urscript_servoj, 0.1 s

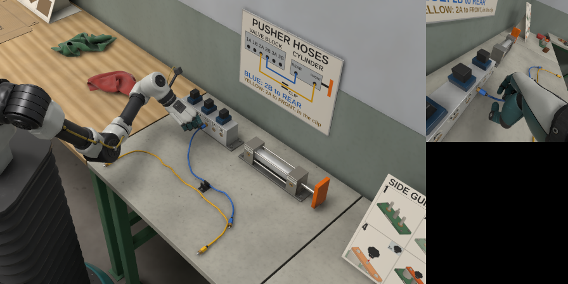R joints 25 17 72 -25 -94 112, 489 -490 78, 29 -13 -95, -43 -90 0, 10, tips 18 29 107, 17 65 108, 6 44 74, -10 40 66, -22 39 60. Torso joints 439. Base. Camera -916 -917 1361, 71 18 -68, 24 -97 0
servoj([0.4399, 0.2989, 1.2579, -0.4383, -1.6454, 1.9541])
rq_move(227)
set_thumb([0.018, 0.029, 0.107])
set_index([0.017, 0.065, 0.108])
set_middle([0.006, 0.044, 0.074])
set_ring([-0.010, 0.040, 0.066])
set_little([-0.022, 0.039, 0.060])
set_torso([0.439])
set_base([0.000, 0.000, 0.0000])

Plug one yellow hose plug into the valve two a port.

servoj([0.2911, 0.3575, 1.4850, -0.3018, -1.5431, 1.7317])
set_thumb([0.017, 0.028, 0.107])
set_ring([-0.010, 0.040, 0.065])
set_little([-0.021, 0.039, 0.060])
